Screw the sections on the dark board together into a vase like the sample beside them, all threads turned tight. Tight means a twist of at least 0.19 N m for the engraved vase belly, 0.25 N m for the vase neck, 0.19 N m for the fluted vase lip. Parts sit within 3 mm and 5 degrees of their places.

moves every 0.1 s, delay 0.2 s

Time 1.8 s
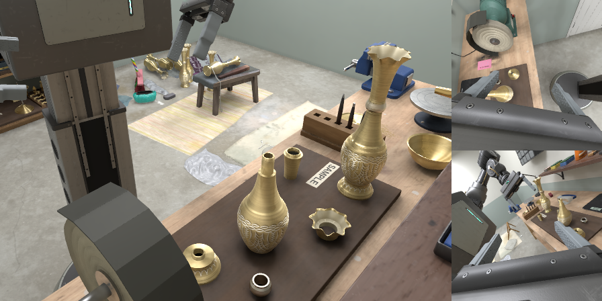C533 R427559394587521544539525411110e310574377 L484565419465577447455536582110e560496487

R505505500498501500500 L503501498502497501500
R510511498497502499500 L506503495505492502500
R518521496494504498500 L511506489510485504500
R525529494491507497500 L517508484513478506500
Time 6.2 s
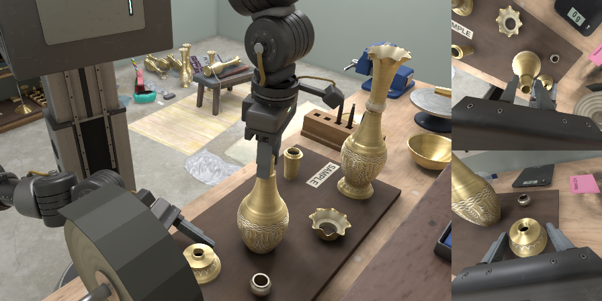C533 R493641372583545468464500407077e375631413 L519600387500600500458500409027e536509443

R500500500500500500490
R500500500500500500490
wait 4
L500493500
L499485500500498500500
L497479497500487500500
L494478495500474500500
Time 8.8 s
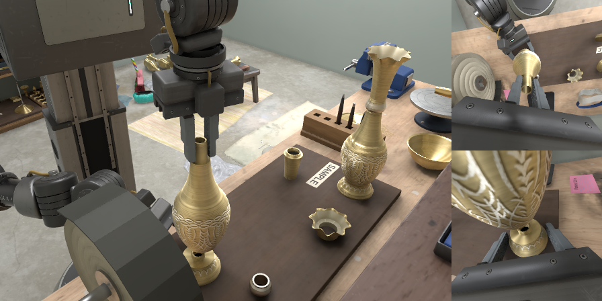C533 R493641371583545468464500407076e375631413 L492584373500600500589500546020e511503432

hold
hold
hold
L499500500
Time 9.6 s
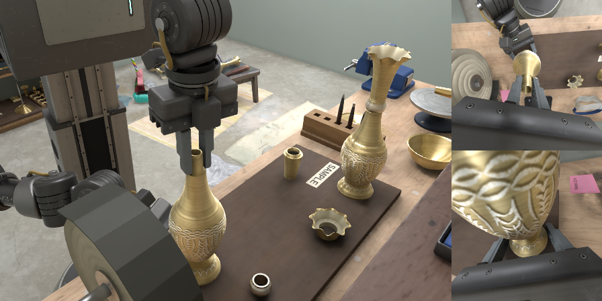C533 R493641371583545468464500407076e375632413 L491589372500600500586500552020e511506430

L500505500
L500504500
L500503500500504500500
L500502500500525500500
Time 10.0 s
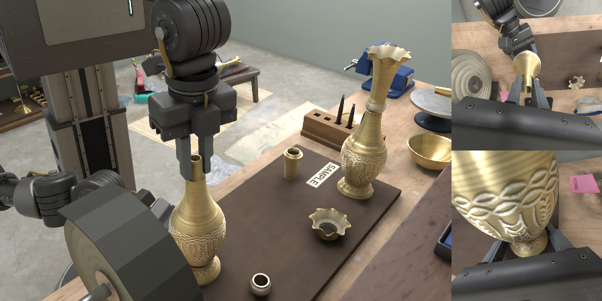C533 R493641371583545468464500407077e375632413 L491591372500600500586500552020e511508430

L500502500500547500500
L500502500500560500500e493486503
L500502500500564500500
L501502500500565500500
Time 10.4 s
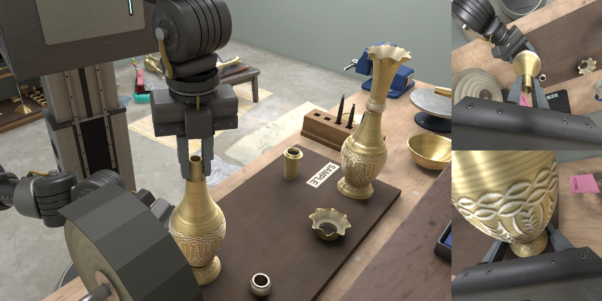C533 R493641371583545468464500407076e375631413 L491591372500600500599500512020e510506430

L501502500500564500500
L501502500500564500500e497496501
L501502500500563500500e499501499
L501502500500563500500e500502499
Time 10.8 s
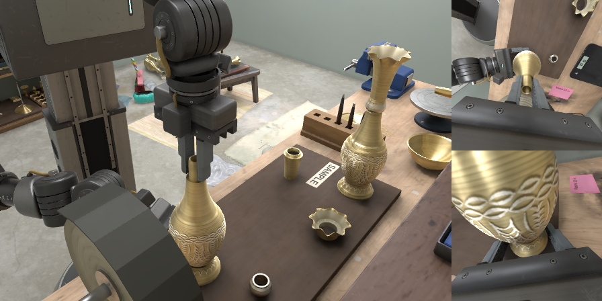C533 R493641371583545468464500407076e375631413 L491591372500600500570500429020e507501432

L501502500500564500500e500501499
L501502500500564500500e500501499
L501502500500563500500e499501499
L500502500500563500500e499501500
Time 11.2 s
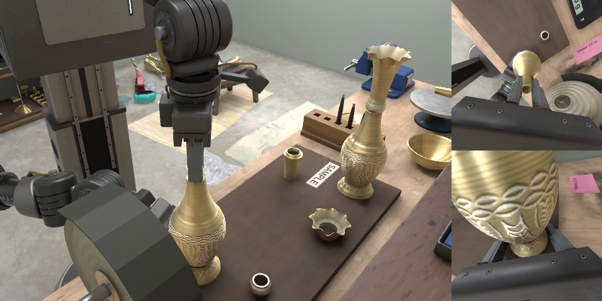C533 R493641371583545468464500407076e375631413 L491591372500600500477500403020e507500432

L500502500500564500500e500502499
L500502500500564500500e501502499
L500501500500563500500e501502499
L500501500500563500500e500501500
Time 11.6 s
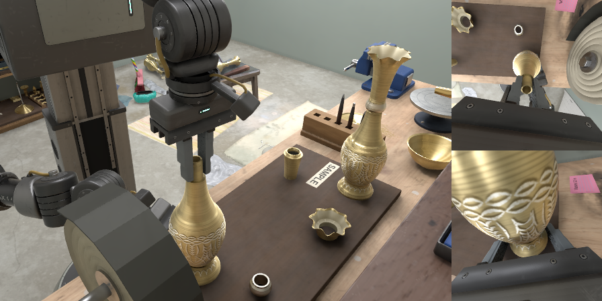C533 R493641371583545468464500407076e375631413 L491591372500600500410500457020e507500431

L500501500500563500500e500501500
L500501500500564500500e500500500
L500501500500563500500e500500500
L500501500500563500500e500500500
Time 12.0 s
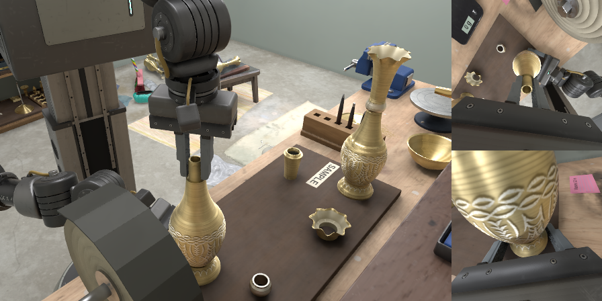C533 R493641371583545468464500407076e375632413 L491592372500600500406500534020e507501432

L500501500500564500500e501501500
L500501500500564500500e500500500
L500501500500563500500
L500501500500563500500e494492502
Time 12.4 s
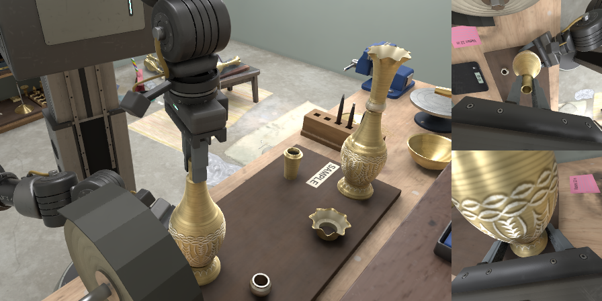C533 R493641371583545468464500407076e375632413 L491592372500600500478500598020e507500432

L500501500500560500500
L500501500500539500500
L500501500500515500500
hold
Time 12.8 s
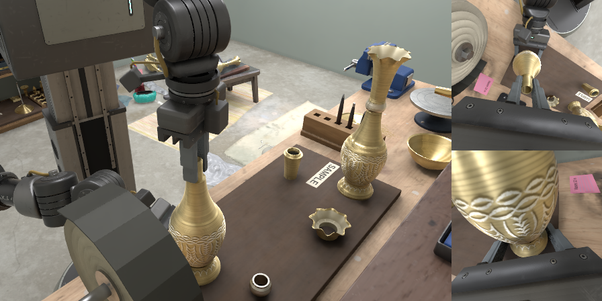C533 R493641371583545468464500407076e375631413 L491592372500600500549500587020e505498432

hold
L500502500500500500516
hold
hold
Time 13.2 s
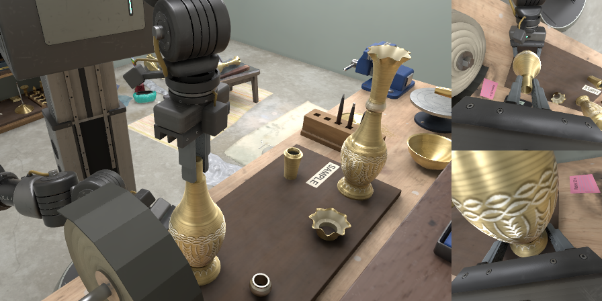C533 R493641371583545468464500407076e375631413 L491592372500600500554500584020e504497432

hold
L501499501500495500500
L501499500500475500500
L500500500500454500500
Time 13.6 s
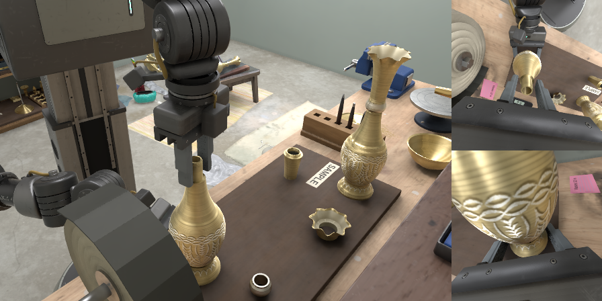C533 R493641371583545468464500407076e375631413 L491592372500600500554500584036e504497432

L500500500500442500500
L500500500500439500500
L501500500500440500500
L500500500500440500500
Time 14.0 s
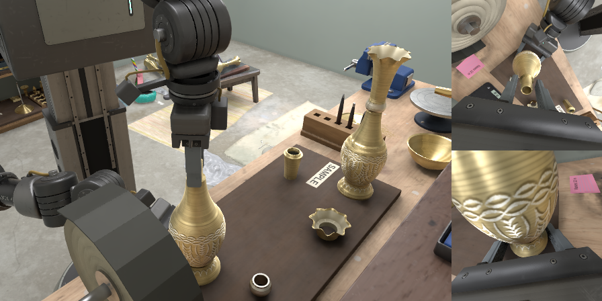C533 R493641371583545468464500407076e375631413 L491592372500600500493500600036e507500432

L500500500500439500500
L500500501500439500500
L500500500500439500500e503507498
L500500500500439500500e499501499
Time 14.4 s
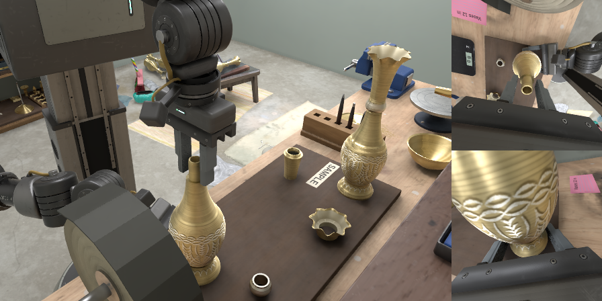C533 R493641371583545468464500407076e375631413 L491592372500600500420500560036e510506430

L500500500500439500500e499499500
L500500501500440500500e500501499
L500500500500440500500e499500499
L500500500500439500500e499499500
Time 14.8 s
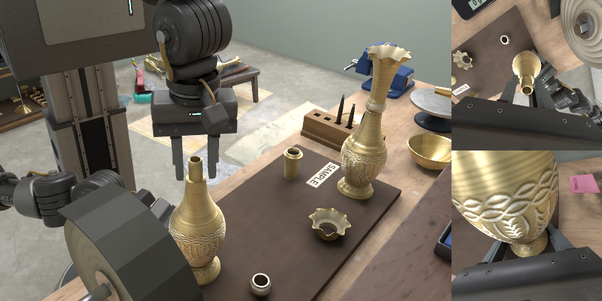C533 R493641371583546468464500407076e375631413 L491592372500600500402500478036e511508430

L500500500500439500500e498498500
L500500501500439500500e500500500
L500500500500439500500e500502499
L500500500500439500500e499501499
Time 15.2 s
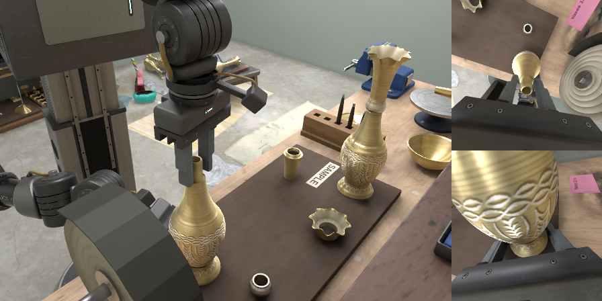C533 R493641371583545468464500407076e375631413 L491592372500600500453500412036e511508430

L500500500500439500500e499499500
L500499501500439500500e500500500
L500499501500440500500e500500500
L501500500500440500500e500500500
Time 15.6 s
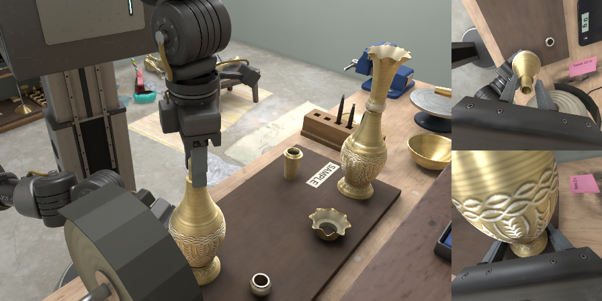C533 R493641371583545468464500407076e375631413 L491592372500600500537500407036e511508430

L500500500500439500500e500501500
L500500500500439500500e500501500
L500500500500439500500e500500500
L500500500500443500464e501501500
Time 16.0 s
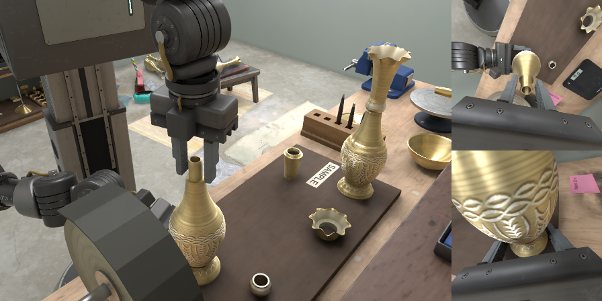C533 R493641371583546468464500407076e375631413 L491592372500600500594500467036e511508430

L500500500500465501500
L500500500
L500500500500499500500
hold
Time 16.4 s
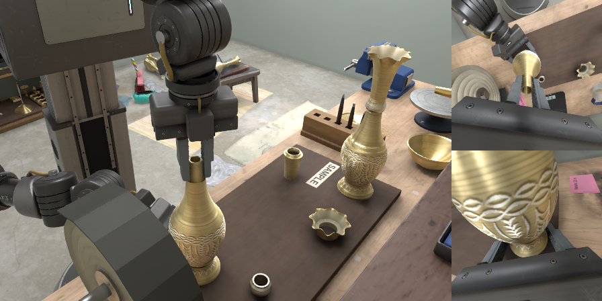C533 R493641371583546468464500407076e375631413 L491592372500600500596500529021e511509429

hold
hold
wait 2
L501500500500524500500
L501500500500548500500
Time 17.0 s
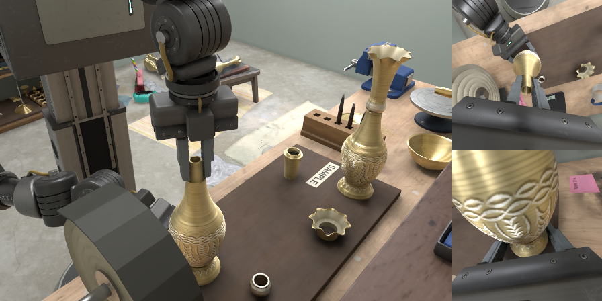C533 R493641371583545468464500407076e375631413 L491592372500600500596500529021e511509429

L500500500500559500500e493485504
L500500500500560500500
L500500500500560500500
L500500500500560500500
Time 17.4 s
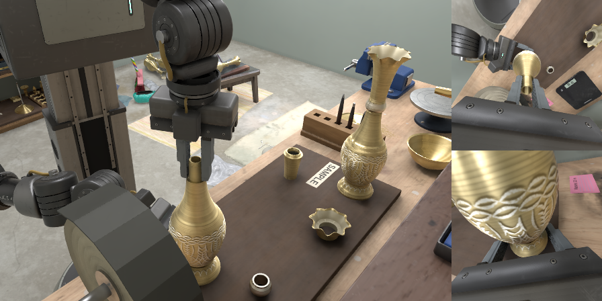C533 R493641371583546468464500407076e375631413 L491592372500600500594500466021e510505430

L501500500500560500500e494492502
L501500500500561500500e498497501
L501500500500560500500e500500500
L500500500500560500500e500500500
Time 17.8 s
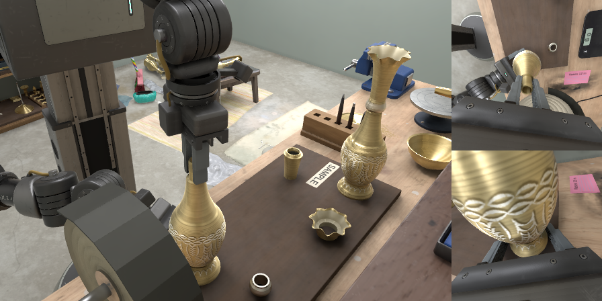C533 R493641371583546468464500407076e375631413 L491592372500600500536500407021e507501431

L500500500500560500500e499500500
L500500500500560500500e500500501
L500500500500560500500e499500500
L500500500500561500500e501500501
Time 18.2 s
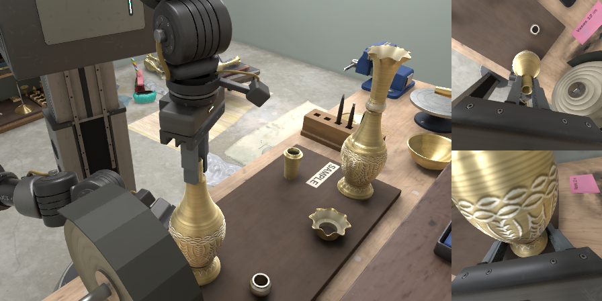C533 R493641371583545468464500407076e375631413 L491592372500600500445500417021e507501431

L500500500500561500500e501500501
L501500500500560500500e501501500
L501500500500560500500e501501500
L500500500500560500500e500500500
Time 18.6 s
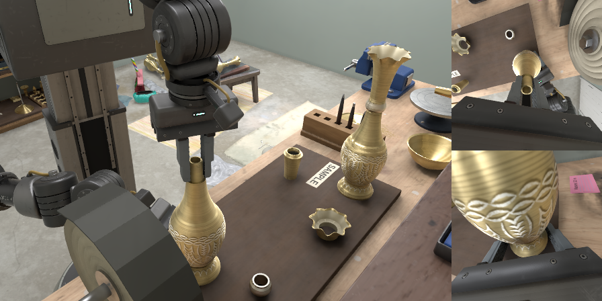C533 R493641371583545468464500407076e375631413 L491592372500600500403500477021e507501431

L500500500500560500500e499498501
L500500500500560500500e499498501
L500500500500560500500e501501500
L500500500500561500500e501501500
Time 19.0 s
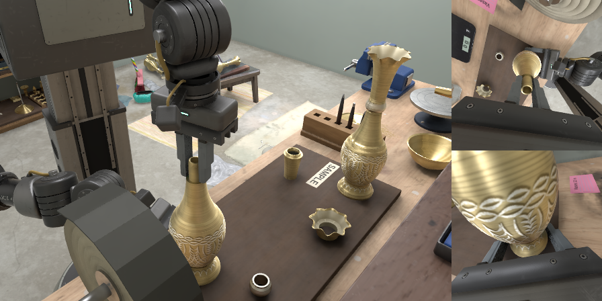C533 R493641371583545468464500407076e375631413 L491592372500600500418500558021e507501431

L500500500500560500500e500500500
L500500500500561500500e499498501
L500500500500561500500
L500500500500556500515
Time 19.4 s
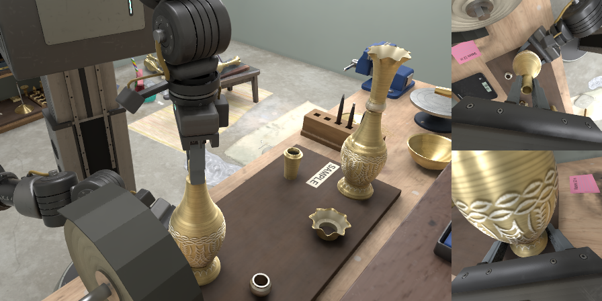C533 R493641371583545468464500407076e375631413 L491592372500600500490500599021e507501431

L500500500500537500500
hold
hold
L501500500500496500500
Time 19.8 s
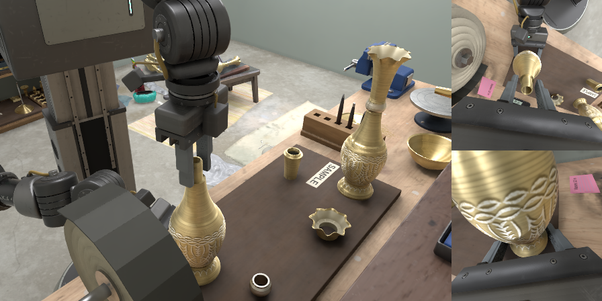C533 R493641371583545468464500407076e375631413 L491592372500600500552500585036e505498432

L501500500500475500500
L500500500500452500500
L500500501500439500500
L500500500500437500500
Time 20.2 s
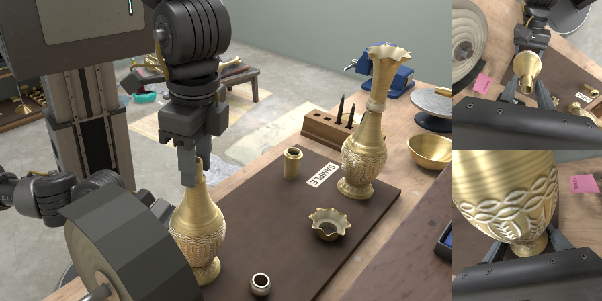C533 R493641371583545468464500407076e375631413 L491592372500600500532500595036e505499432

L500500501500437500500
L500500500500437500500
L500500500500437500500
L500500500500436500500e503509497
